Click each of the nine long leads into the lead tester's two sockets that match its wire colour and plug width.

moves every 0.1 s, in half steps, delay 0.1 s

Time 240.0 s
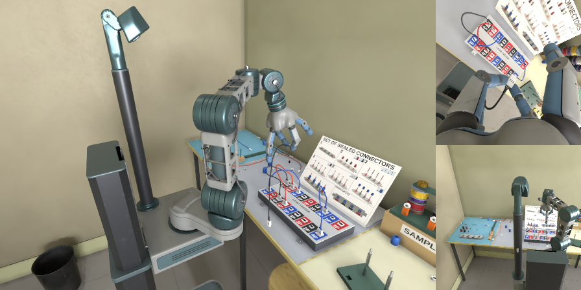C524 R561592448534593510540495408010t500486656i597500656m500515657r403500656e497542390

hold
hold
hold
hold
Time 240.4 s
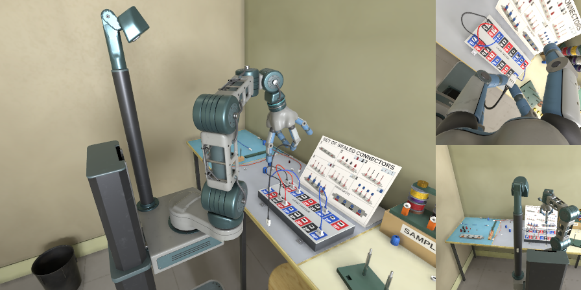C524 R561592448534593510540495408010t500486656i597500656m500515657r403500656e497542390

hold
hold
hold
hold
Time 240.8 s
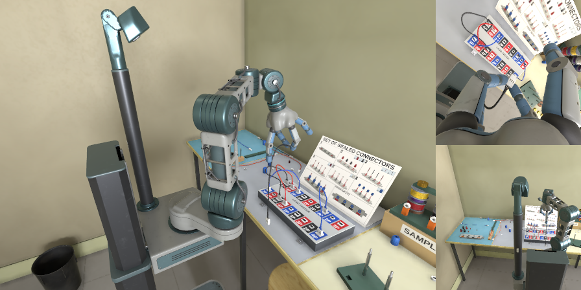C524 R561592448534593510540495408010t500486656i597500656m500515657r403500656e497542390

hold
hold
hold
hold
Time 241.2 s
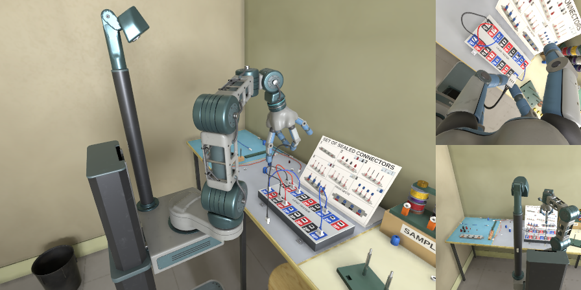C524 R561592448534593510540495408010t500486656i597500656m500515657r403500656e497542390

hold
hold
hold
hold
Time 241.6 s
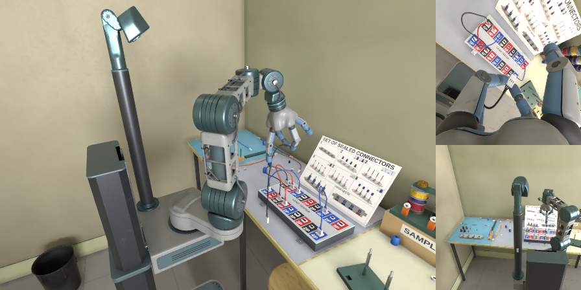C524 R561592448534593510540495408010t500486656i597500656m500515657r403500656e497542390

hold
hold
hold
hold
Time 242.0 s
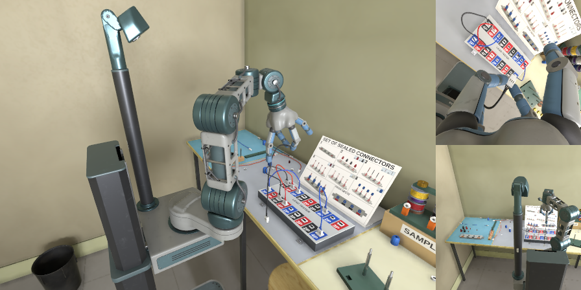C524 R561592448534593510540495408010t500486656i597500656m500515657r403500656e497542390

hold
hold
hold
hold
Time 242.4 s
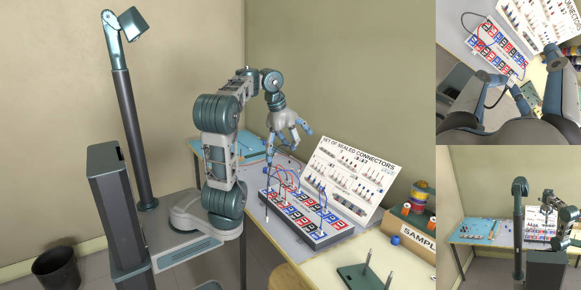C524 R561592448534593510540495408010t500486656i597500656m500515657r403500656e497542390

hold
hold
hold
R500512500498500506500t500517490m500472482
R502526501495500513500t500514493m500477486
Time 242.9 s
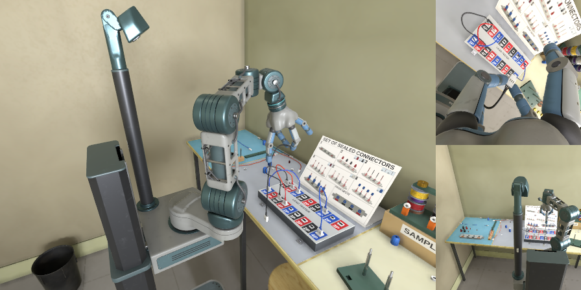C524 R561592448534594510540495408010t500486656i597500656m500515657r403500656e497542391

R504546501494500521500t500511494m500480489
R505562504494500528500t500510495m500483490
R518576515493500529500t500509496m500485492
R535582531495500526500t500508496m500486493
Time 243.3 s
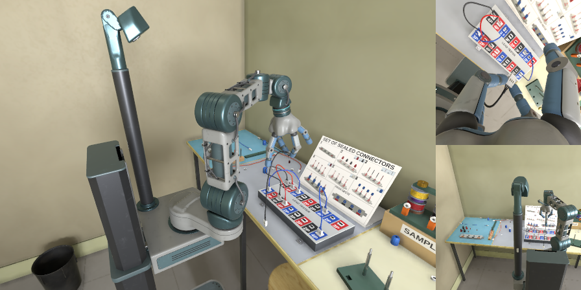C524 R562603448518598505540497409011t500485657i597500656m500515658r403500656e501542397

R552578548498500516500t500507497m500487494
R562568558502500507500m500488494
R566560563t500507497
R569558565m500488494e566532562
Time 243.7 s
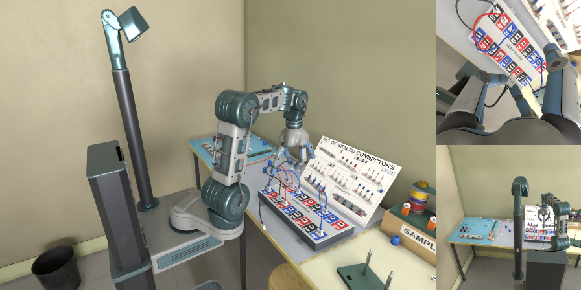C524 R573619458507600503541500409012t500485657i597500656m500516658r403500656e516545411

R575554563499500504500t500506497m500489494e580544571
R578552560495500513500
R580556560491500518500m500489495
R575564556490500522500
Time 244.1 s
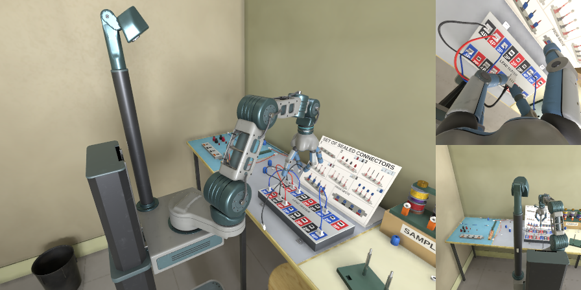C524 R588630471500600500541500409012t500484657i597500656m500516658r403500656e536556429

R556580538493500519500
R535596522494500515500
R512598507494500517500
R496592500490500522500
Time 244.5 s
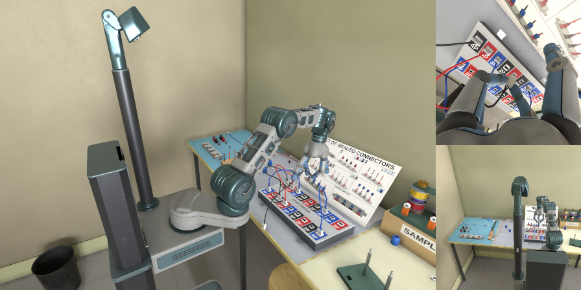C524 R598648478486599494541500409012t500485657i597500656m500516658r403500656e552571442

R483574494487500529500
R476550489485500533500
R478528490487500527500
R483516494491500518500
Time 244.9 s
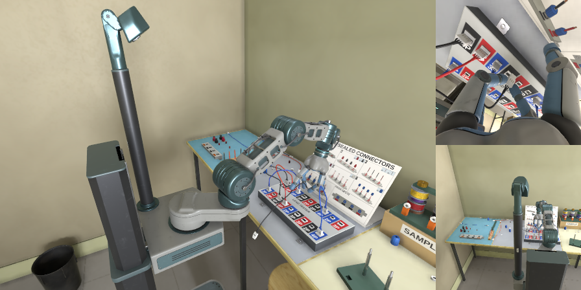C524 R594662476465592484541500409012t500485657i597500656m500516658r403500656e561580451

hold
R499502497499500502500
R501500498
hold
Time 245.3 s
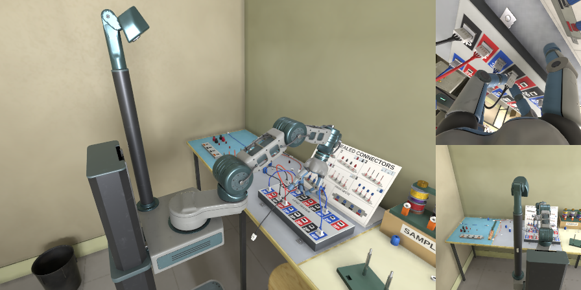C524 R592663476460590482541500409012t500485657i597500656m500516658r403500656e561581452

hold
R497502497
R491504495499498497500
R489504494497498497500
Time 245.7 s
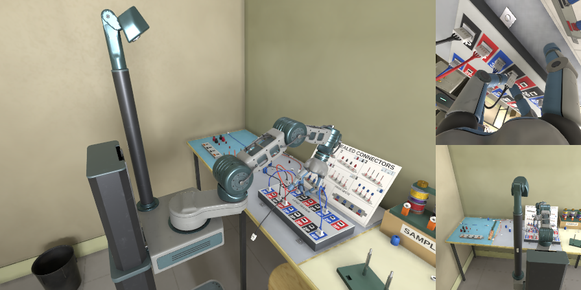C524 R592663475460590482541500409012t500485657i597500656m500516658r403500656e561581451

R489504494
R493506497499500497500
R494508498
R496510499500498500500
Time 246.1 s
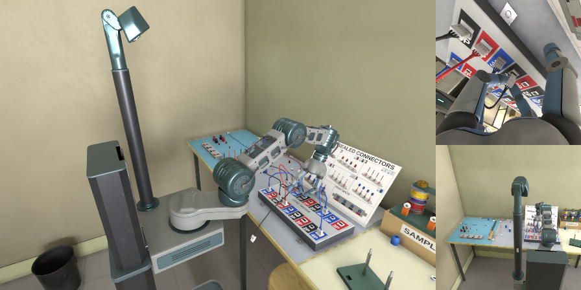C524 R591664475462591481541498409012t500485657i597500656m500516658r403500656e560581449

R497514501
R501510503
R507508505
R510506508500498500500
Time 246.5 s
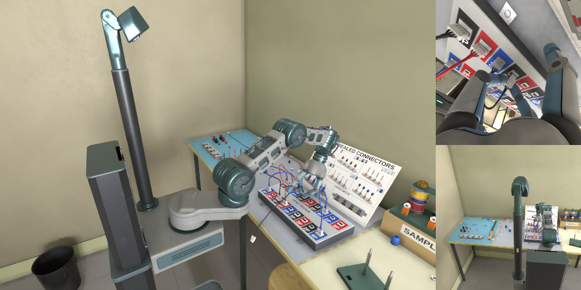C524 R591665475462591481541499409012t500485657i597500656m500516658r403500656e561582450

R512506509
R509506504500500500500
hold
hold
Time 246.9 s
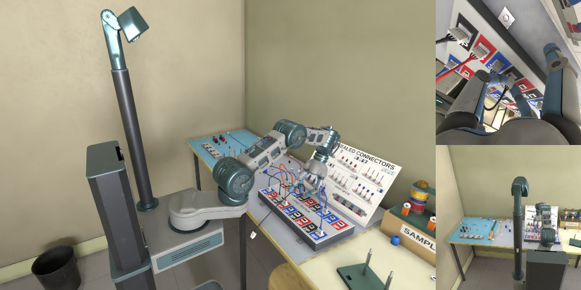C524 R592665476462590481542499409012t500485657i597500656m500516658r403500656e561583451

hold
hold
hold
R500500500
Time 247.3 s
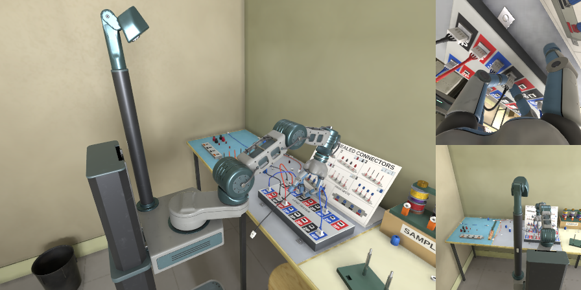C524 R592665476462590481542499409012t500485657i597500656m500516658r403500656e561583451

R498496499
R494494498
R493492497e498496489
R494494498e501500492
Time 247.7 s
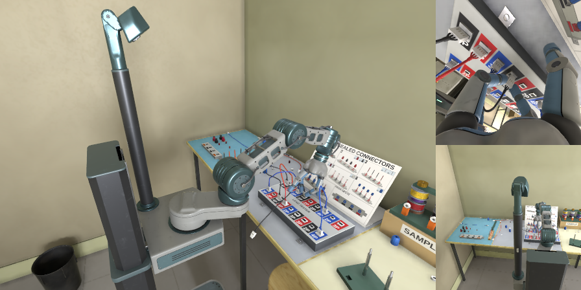C524 R592664475462591481542499409012t500485657i597500656m500516658r403500656e561581450

Re500500496
hold
hold
hold
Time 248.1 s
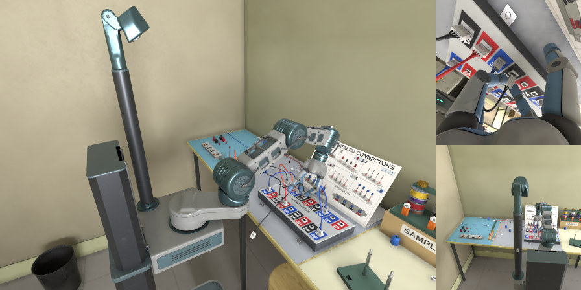C524 R591664475462591481542499409012t500485657i597500656m500516658r403500656e561581449

R500502500503498503500
R499506502504496506500
R499512502
R497514501501500503500
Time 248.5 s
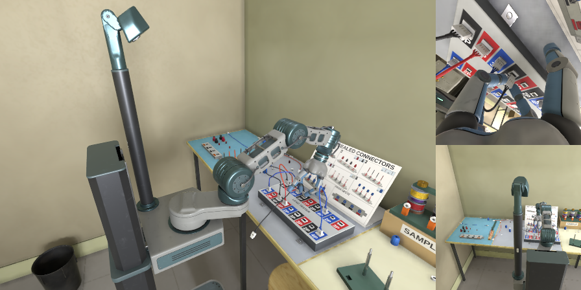C524 R591664475460590482543502410012t500485657i597500656m500516658r403500656e562582451

R498510499
hold
R501506503
R505504504498498499500
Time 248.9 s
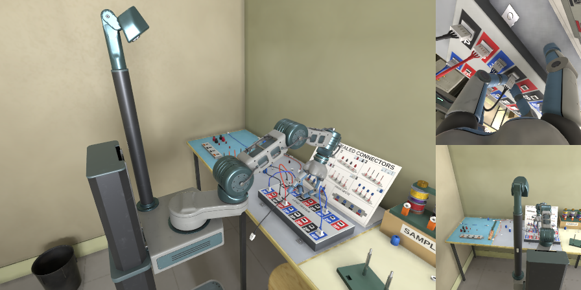C524 R591666475459590483543502410012t500485657i597500656m500516658r403500656e562582451

R507504505
R507504505496500499500
R505504504
hold
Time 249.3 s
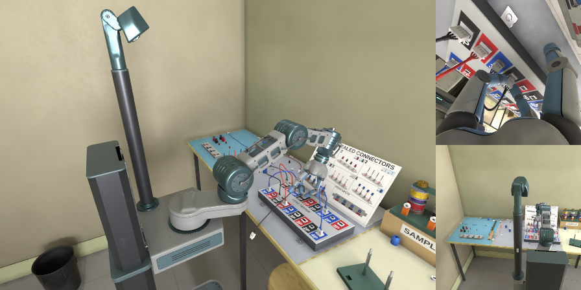C524 R592666476460590481543501410012t500485657i597500656m500516658r403500656e562584452

hold
hold
hold
hold
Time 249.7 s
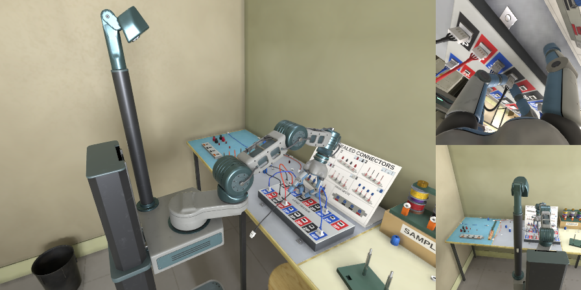C524 R592666476460590481543500410012t500485657i597500656m500516658r403500656e562584452

Rt500511495i504500498m500481490r496500498
R501504503t500518490i505500498m500470481r495500498
R501508503t500522486i503500499m500465475r497500499
R501514503i499500501r501500500
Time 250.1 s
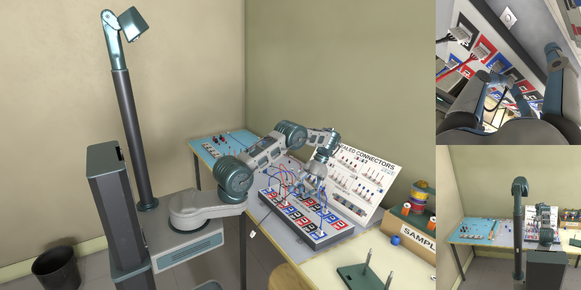C524 R592666476460590481543500410011t500486656i601500654m500515658r399500654e562584452

R501520503t500521487r503500501
R501522503i497500501r503500501
R499518502
hold
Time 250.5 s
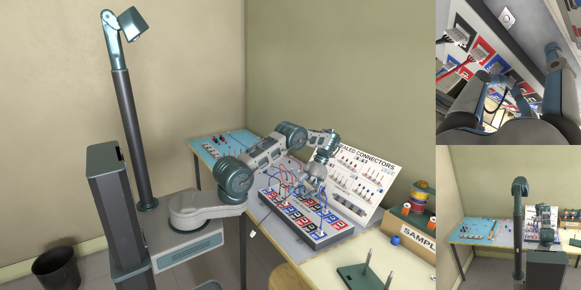C524 R592667476460590481543500410010t500487655i599500655m500516658r401500655e563585452

hold
R499510502504500489500
R497502501510500478500t500520488
R496500500514500473500t500514492i507500497m500473483r494500497
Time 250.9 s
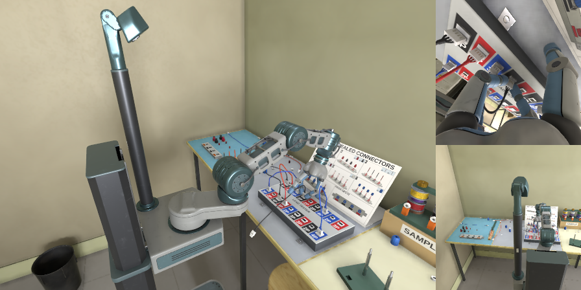C524 R592667476464592483543500410010t500487655i598500655m500516658r402500655e560583446

R496502500512500475500t500502498i518500490m500491494r486500492
R496500500508498484500t500493501i520500487m500504499r480500487
R497498501t500492502i516500489m500506500
R499492504502498494500t500492502i511500491m500506500r485500489
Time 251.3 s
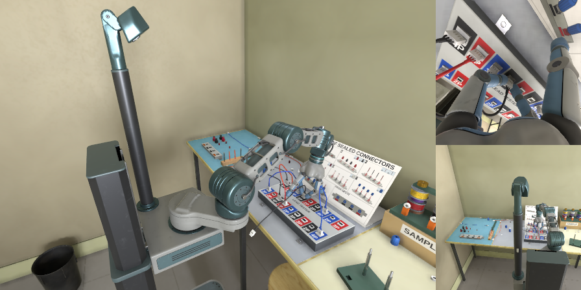C524 R592667476477597491542501409015t500484656i615500646m500517657r391500649e554581440

R502480505502498490500t500493502i507500494m500504500r485500488
R510466508506496483500t500493503i507500494m500501500r484500487
R519458512508498479500t500495502r484500485
R531448514512500475500t500501500i501500499r487500487
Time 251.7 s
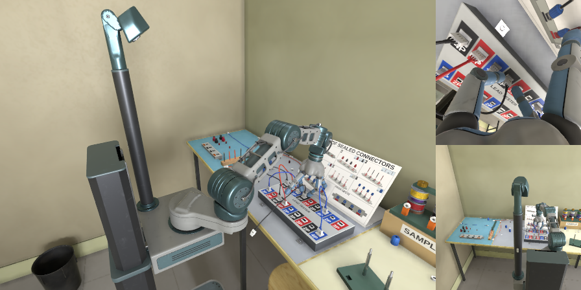C524 R594662477486599494544500410027t500476658i624500639m500522657r377500639e549576437

R544444519514500469500r495500496e468478482
R554436522515500467500t500503499r502500502
R559430525515500467500r506500506
R560426527513500471500r505500506
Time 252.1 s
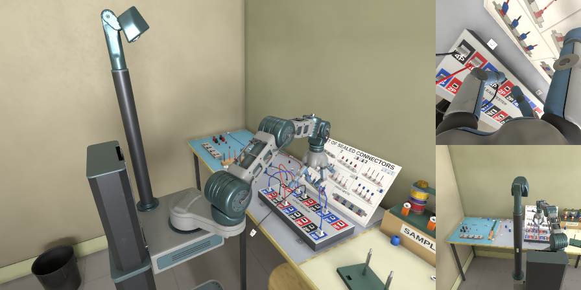C524 R605650481508600504543500410025t500478658i624500638m500522657r372500634e544572435

R557426526510500478500
R545422522
R533422515
R519428512496500505500
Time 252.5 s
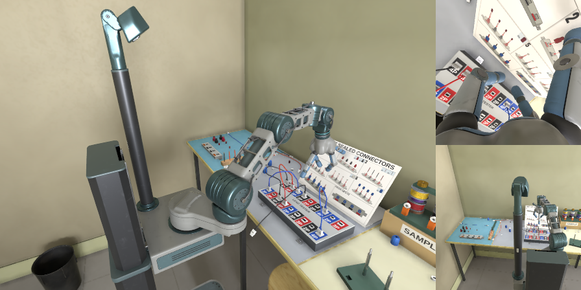C524 R616633486520597510543500410025t500478658i624500638m500522657r375500638e546569438

R509440505495500509500
R503468503
R500490500499500504500
hold
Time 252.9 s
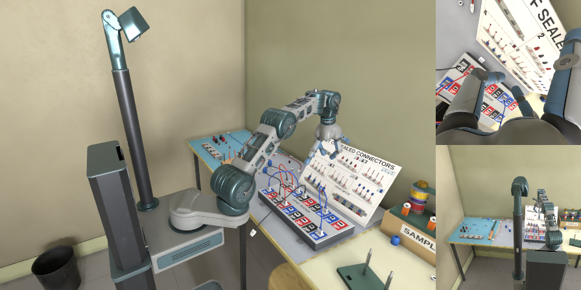C524 R617623487516598508544500410025t500478658i624500638m500522657r376500638e548569442

hold
hold
hold
R484500492500494500500
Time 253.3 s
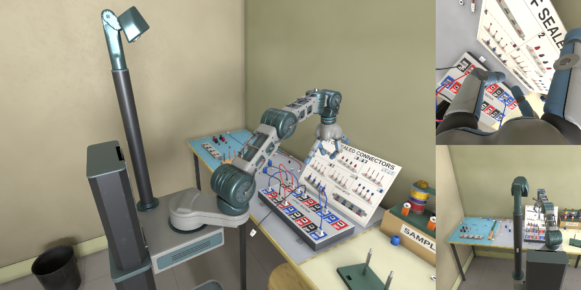C524 R617623487515599507544500410025t500478658i624500638m500522657r376500638e548569443

R468500483499488502500
R447496471499480502500
R432496466499474504500e459476439
R411496458496466505500e446470434
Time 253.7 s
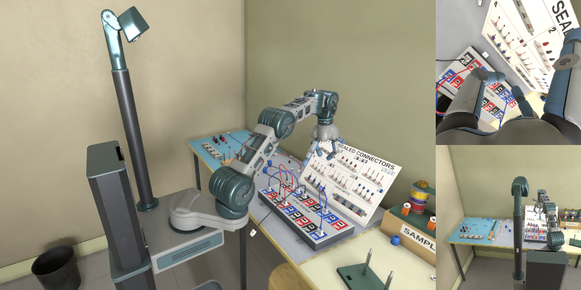C524 R609623483514599508553500415025t500478658i624500638m500522657r376500638e542564433

R395496449495460507500e435462428
R384496445495454507500e426458425
R381496442495450507500
R381496442493442508500
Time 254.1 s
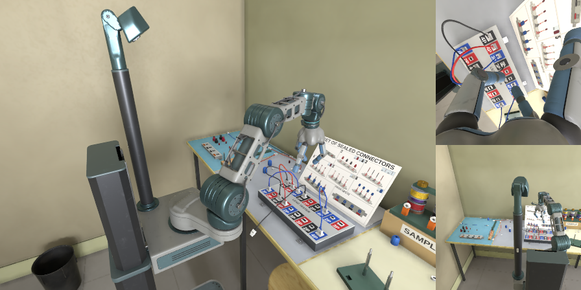C524 R587623473508599508576499435025t500478658i624500638m500522657r376500638e525556418

R380496444490432509500
R390498447486422508500
R399500451485416505500
R406500454486412503500
